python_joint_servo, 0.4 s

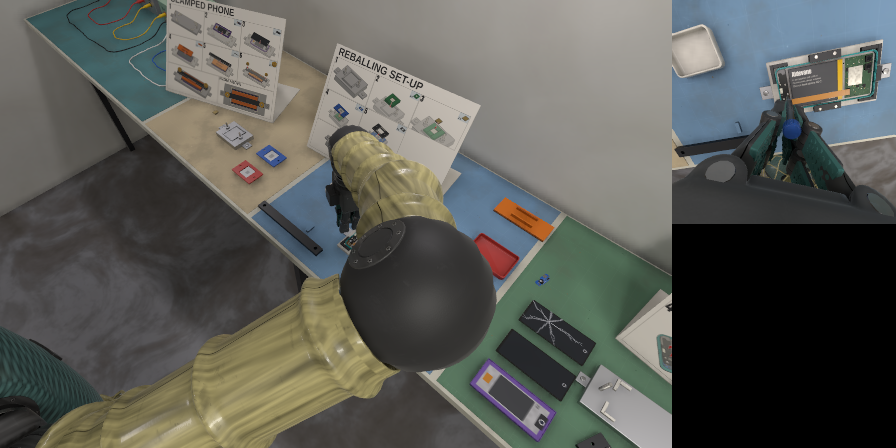R joints 138 40 25 106 -58 -57 -100, 723 -330 98, 0 0 -100, -71 -71 0, 8. Torso joints 546. Base. Camera 218 -550 856, 52 26 -81, 44 -90 -1
arm.servo_j([2.412, 0.692, 0.433, 1.845, -1.015, -0.997, -1.738])
arm.gripper.move(0.008)
torso.move(0.546)
base.move(0.000, 0.000, 0.000)

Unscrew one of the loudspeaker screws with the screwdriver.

arm.servo_j([2.401, 0.735, 0.468, 1.853, -1.062, -1.030, -2.037])
arm.gripper.move(0.006)
